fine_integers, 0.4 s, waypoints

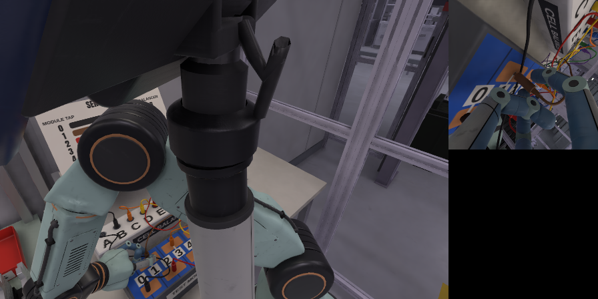R 304 174 115, 24 -74 -62, 13 -61 78, 29, tips 0 28 101, 17 10 146, -17 10 146. Base. Camera -131 301 742, 60 -59 -54, -69 -73 3
30398,17411,11469,22349,2767,1984,2867,0,2773,10078,1694,997,14635,-1674,1024,14639,0,0,0

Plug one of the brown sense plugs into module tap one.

30328,17341,12170,22348,2768,1983,2840,0,2811,10152,1685,978,14638,-1659,1033,14647,-1,6,0
